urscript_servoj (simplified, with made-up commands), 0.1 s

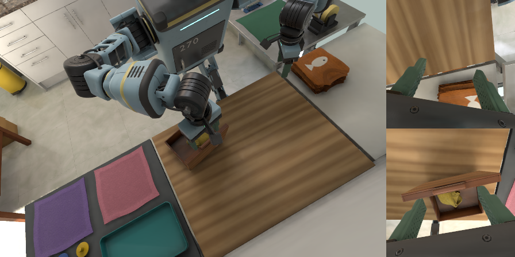R joints 140 34 -110 83 112 -90 32, 550 -225 271, 0 -2 -100, 22 -98 2, 78. L joints 136 43 -108 116 -74 82 -51, 428 181 201, 0 0 -100, -86 50 0, 72. Torso joints 446. Base. Camera 816 -292 817, -49 8 -87, 48 86 -19
right: servoj([2.4447, 0.6007, -1.9255, 1.4529, 1.9629, -1.5741, 0.5577])
right: rq_move(73)
left: servoj([2.3817, 0.7487, -1.8793, 2.0271, -1.2914, 1.4283, -0.8894])
left: rq_move(89)
set_torso([0.446])
set_base([0.000, 0.000, 0.0000])

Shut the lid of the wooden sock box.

right: servoj([2.4267, 0.5998, -1.9275, 1.4652, 1.9508, -1.5550, 0.5693])
left: servoj([2.3814, 0.7481, -1.8793, 2.0262, -1.2914, 1.4282, -0.8898])
